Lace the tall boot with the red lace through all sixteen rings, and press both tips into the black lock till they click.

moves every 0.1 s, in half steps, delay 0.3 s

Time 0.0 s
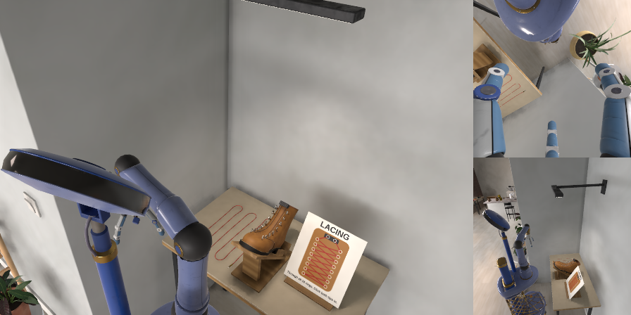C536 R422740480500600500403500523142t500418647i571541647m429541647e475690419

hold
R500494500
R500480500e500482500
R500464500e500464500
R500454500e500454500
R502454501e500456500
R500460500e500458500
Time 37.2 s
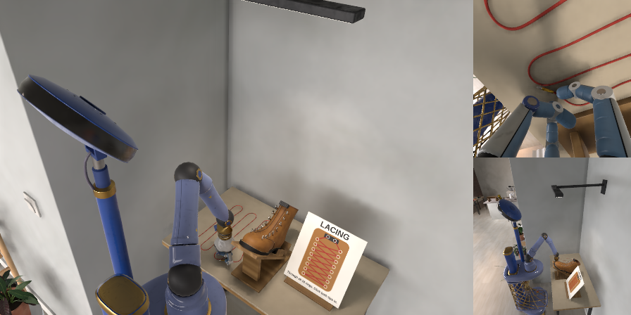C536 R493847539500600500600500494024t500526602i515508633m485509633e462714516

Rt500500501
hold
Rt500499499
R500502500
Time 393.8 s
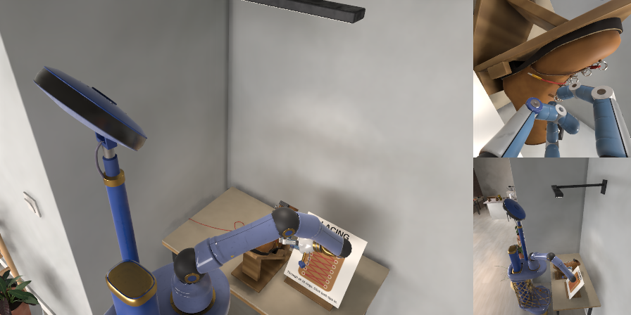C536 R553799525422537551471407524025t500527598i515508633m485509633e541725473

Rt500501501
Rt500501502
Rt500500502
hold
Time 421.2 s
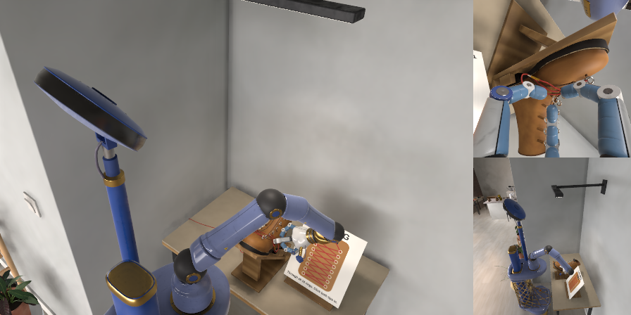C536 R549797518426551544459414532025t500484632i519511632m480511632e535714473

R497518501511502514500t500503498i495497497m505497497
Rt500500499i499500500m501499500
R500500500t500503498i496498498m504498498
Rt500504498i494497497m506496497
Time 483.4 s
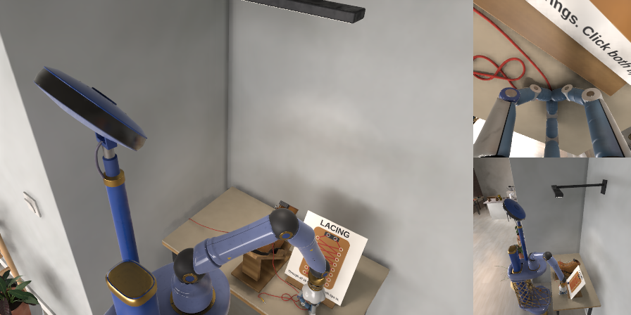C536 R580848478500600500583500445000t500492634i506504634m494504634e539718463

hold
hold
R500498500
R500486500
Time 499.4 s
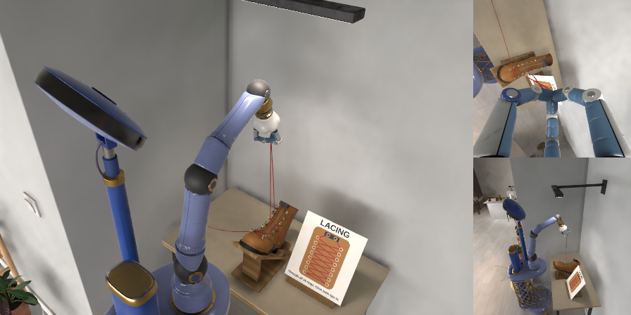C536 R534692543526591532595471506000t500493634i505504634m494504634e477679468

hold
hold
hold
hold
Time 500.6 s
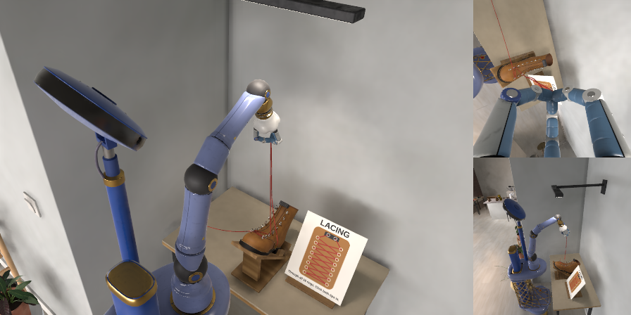C536 R534692543526591532595471506000t500493634i505504634m494504634e477679468

hold
hold
hold
hold
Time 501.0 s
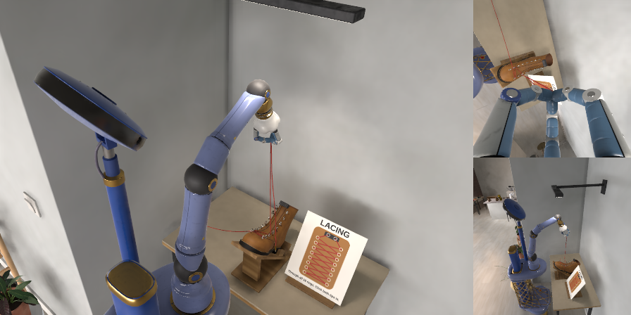C536 R534692543526591532595471506000t500493634i505504634m494504634e477679468

hold
R483506512499494502500
R464514526497488501500
R452518533497484501500
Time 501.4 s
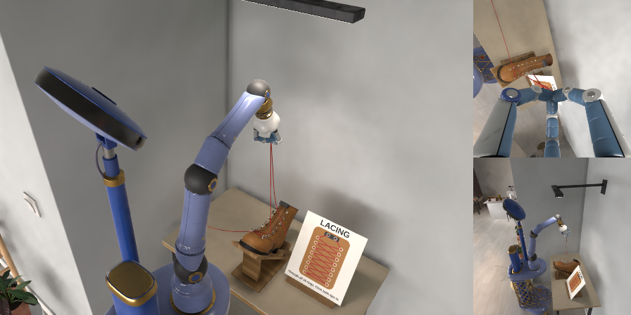C536 R534692543526591532595471506000t500493634i505504634m494504634e477679468

R449520536497482501500
R449520536497480501500
R448522538497480503500
R445524539497480503500
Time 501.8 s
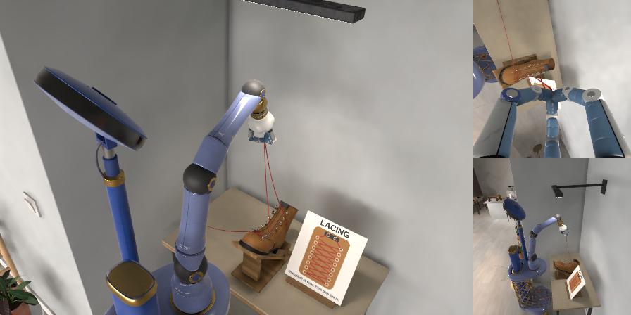C536 R526695548522592533595472515000t500493634i505504634m494504634e475678469

R447526540495480502500
R445534543492478503500e522506519
R443542549490476502500e533508528
R444544552488474503500e534512537
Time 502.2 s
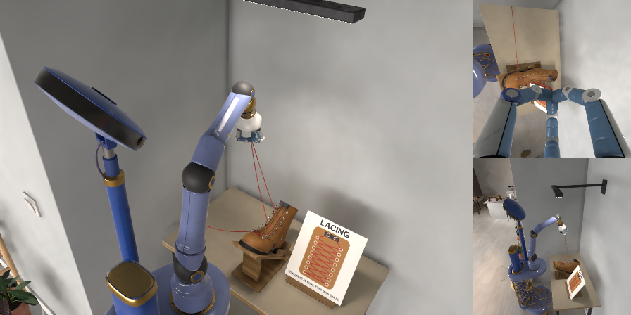C536 R515700557517593532592473530000t500493634i505504634m494504634e476679471

R441546553488472503500
R443550553488472503500
R448554553488474503500
R449562556488474501500
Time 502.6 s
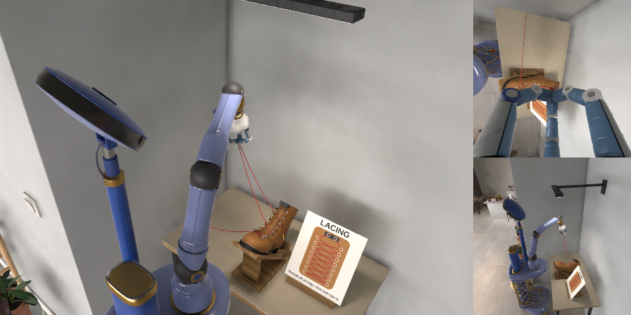C536 R503709567510596527585478548000t500493634i505504634m494504634e482681478

R450568558488476501500
R452572557489476500500
R456576559489478500500
R459580556491482500500
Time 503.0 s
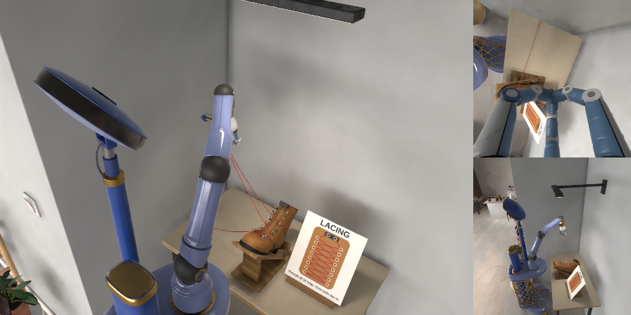C536 R491722579504598519574484565000t500493634i505504634m494504634e487687492

R461584553493486501500
R465586548495492502500
R469588545495498502500e503542552
R471592540495500502500e503544547
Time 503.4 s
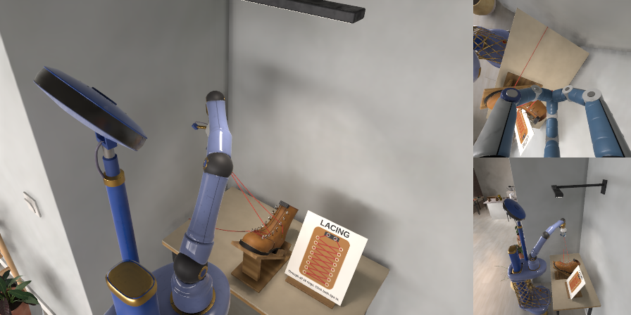C536 R482739591502599511564491576000t500493634i505504634m494504634e488696507

R473594536496500500500e498542543
R475596531496500500500
R478600525497500501500
R482600520497500501500
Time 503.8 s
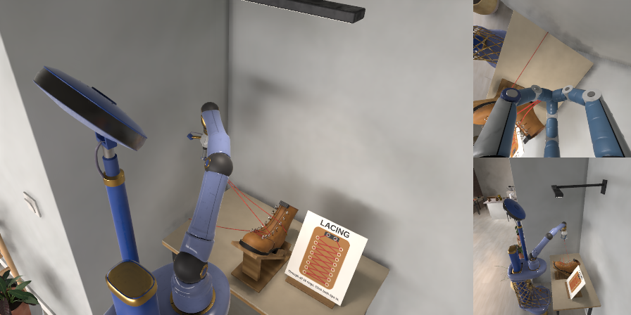C536 R476758600501600505562495578000t500493634i505504634m494504634e488705518

R483602519497500501500
R488602517497500501500
R496604514498500499500
R506602511e513546525
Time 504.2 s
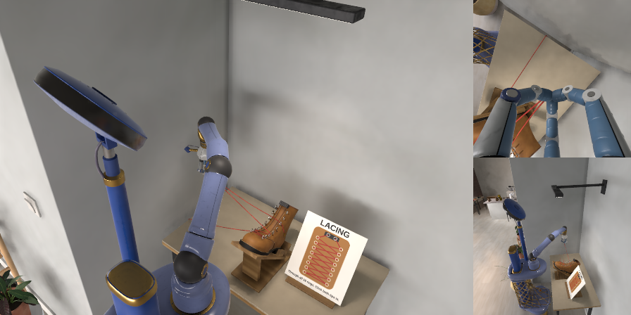C536 R472780605500600502562498578000t500493634i505504634m494504634e487714525

R513602510
R520602509
R523600508
R522584505
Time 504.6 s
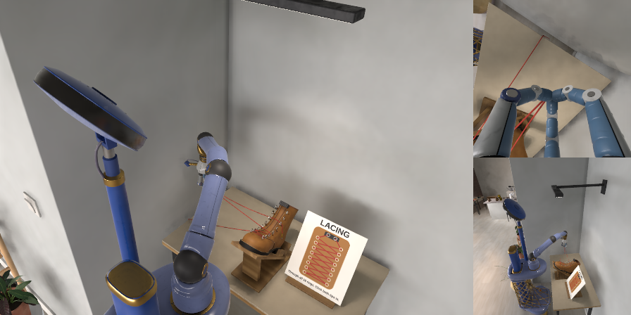C536 R472802608501600500562499578000t500493634i505504634m494504634e489724531

R522568505
R523554504
R525550503
R528548502
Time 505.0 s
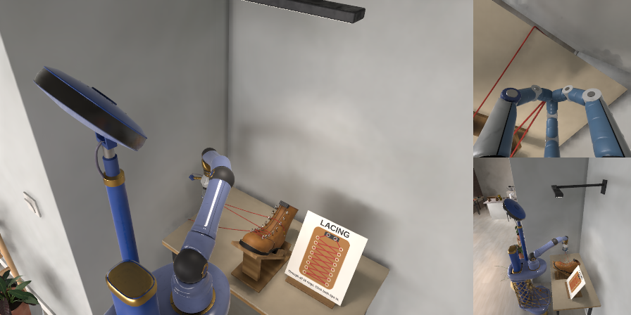C536 R476822610501600500562499578000t500493634i505504634m494504634e491733535

R528546502
R528546502
R526546501
R526542501
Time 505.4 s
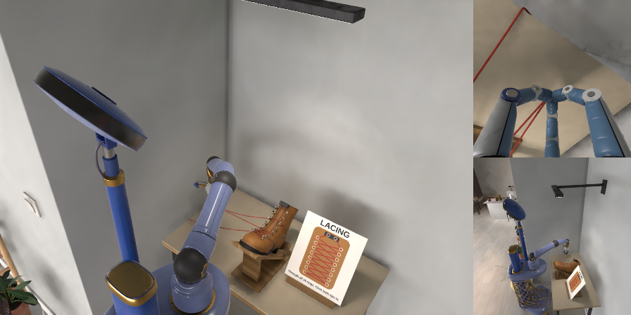C536 R483834610501600500562499578000t500493634i505504634m494504634e493739536

R522534501
R513520501
R504508502
hold
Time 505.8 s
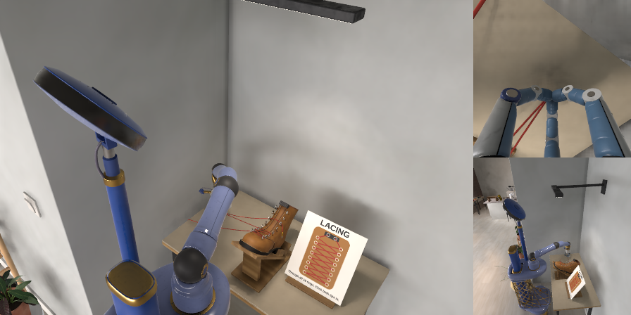C536 R488842610501600500562499578000t500493634i505504634m494504634e495745537

hold
hold
hold
hold
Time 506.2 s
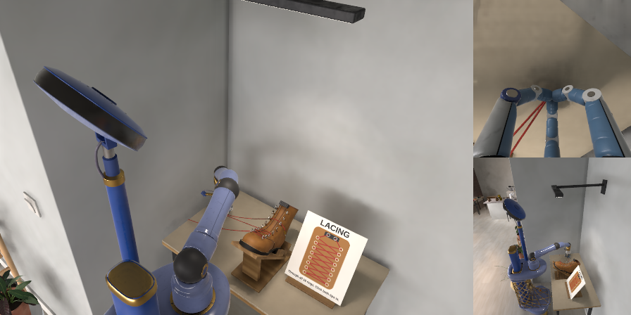C536 R489844610501600501562499578000t500493634i505504634m494504634e495746537

hold
hold
hold
hold
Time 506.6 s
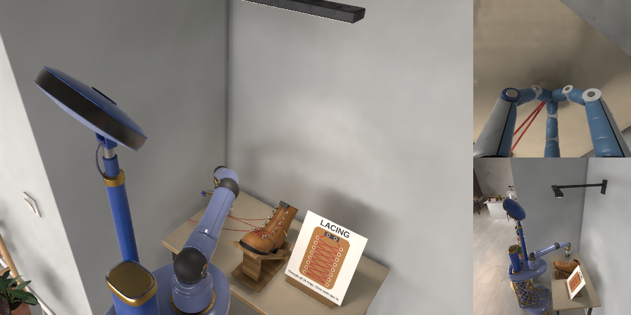C536 R489843610501600501562499578000t500493634i505504634m494504634e495746537

hold
hold
hold
hold
